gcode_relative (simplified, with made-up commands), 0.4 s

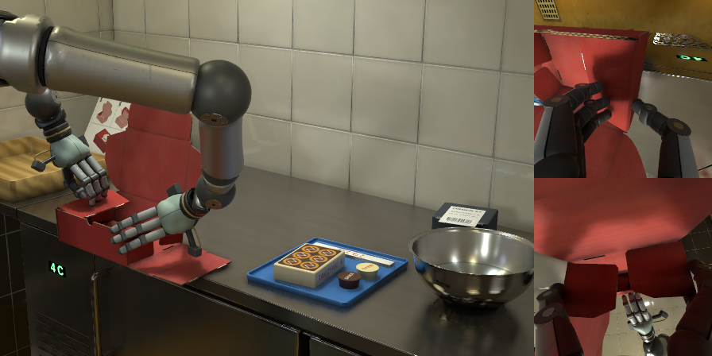R 501 -98 47, 1 82 -58, -100 6 7, 126, tips 0 -91 134, 23 90 135, 0 103 128, -23 93 134. L 500 112 84, 23 -31 -92, 5 95 -30, 30, tips 0 21 142, 23 -35 146, 0 -26 146, -23 -23 145. Base. Camera -558 -1325 632, 73 63 -28, 65 -76 0

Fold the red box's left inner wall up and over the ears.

T1 G91 G1 X-0.8 Y0.4 Z0.6 A0.0 B0.0 C0.0 S125.9
T1 M100 (thumb) 0.0 0.2 -1.0
T1 M100 (middle) 0.0 -0.9 0.9
T2 G91 G1 X-5.0 Y-2.5 Z-27.1 A9.5 B-9.4 C1.9 S29.4
T2 M100 (thumb) 0.0 12.7 4.9
T2 M100 (index) 0.0 -6.7 2.0
T2 M100 (middle) 0.0 -6.4 2.2
T2 M100 (ring) 0.0 -6.3 2.5
